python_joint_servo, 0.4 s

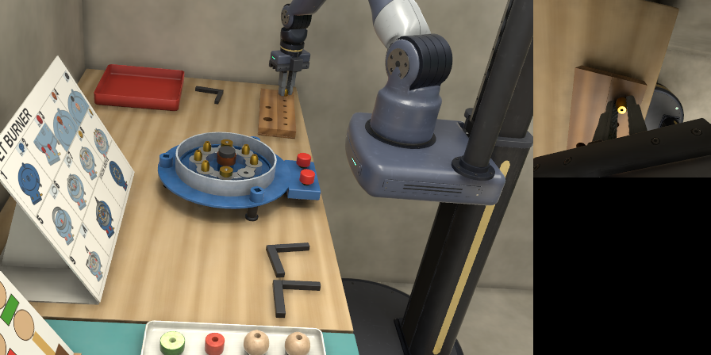R joints 62 55 85 0 40 0, 287 -420 39, 0 0 -100, -88 -47 0, 17. Torso joints 550. Base. Camera 486 1201 701, -9 -86 -51, -99 4 11
arm.servo_j([1.076, 0.961, 1.477, 0.003, 0.698, 0.005])
arm.gripper.move(0.017)
torso.move(0.550)
base.move(0.000, 0.000, 0.000)

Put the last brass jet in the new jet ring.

arm.servo_j([1.076, 0.935, 1.480, 0.003, 0.721, 0.005])
arm.gripper.move(0.000)
